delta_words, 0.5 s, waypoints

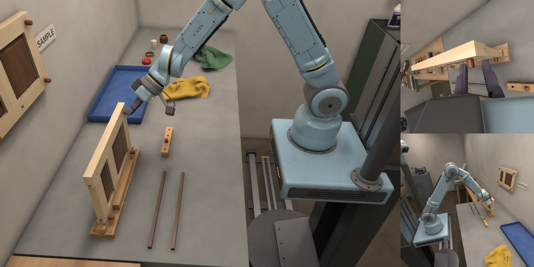R -200 537 758, -66 66 -35, 4 50 87, 25. Base. Camera 745, 1 63 77, 100 -2 0

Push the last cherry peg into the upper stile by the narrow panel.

R right 34 up 4 away 14 tipnear 5 cw 5 tipright 6 close 1
